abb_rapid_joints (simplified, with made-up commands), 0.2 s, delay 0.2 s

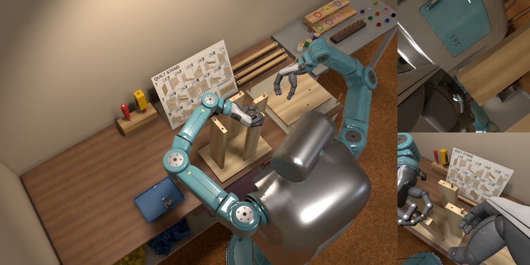R joints 91 59 -43 118 -72 101 -109, 361 -202 1242, -39 41 -82, 92 11 -39, 38, tips 15 20 124, 21 74 125, 4 73 125. L joints 92 18 -85 84 -15 72 12, 360 -102 1196, -15 -97 -19, 99 -16 3, 0, tips 19 -37 106, 19 -54 108, 6 -45 63. Torso joints 349. Base. Camera -164 540 2397, 43 -27 -86, -57 -82 -2
T_ROB_R: MoveAbsJ [90.6,58.7,-42.8,117.9,-72.2,101.3,-108.7], v10, fine, tool0;
T_ROB_R: g_MoveTo 38.2;
T_ROB_R: Set_thumb [15.2,20.0,124.2];
T_ROB_R: Set_index [20.8,73.6,125.0];
T_ROB_R: Set_middle [4.3,73.0,125.3];
T_ROB_L: MoveAbsJ [92.1,18.2,-84.7,83.7,-15.1,72.3,12.4], v10, fine, tool0;
T_ROB_L: g_MoveTo 0.0;
T_ROB_L: Set_thumb [18.6,-37.4,106.1];
T_ROB_L: Set_index [18.9,-53.7,107.7];
T_ROB_L: Set_middle [6.4,-44.7,62.7];
Set_torso [349.1];
Set_base [0.0,0.0,0.0];

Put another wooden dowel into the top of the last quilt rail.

T_ROB_R: g_MoveTo 38.4;
T_ROB_R: Set_thumb [15.3,19.4,124.2];
T_ROB_L: MoveAbsJ [91.6,18.1,-84.9,83.5,-15.4,72.3,12.1], v20, fine, tool0;
T_ROB_L: Set_thumb [18.4,-34.8,106.2];
T_ROB_L: Set_index [18.9,-54.9,107.8];
T_ROB_L: Set_middle [6.4,-44.8,62.6];
Set_base [-0.1,0.0,0.0];
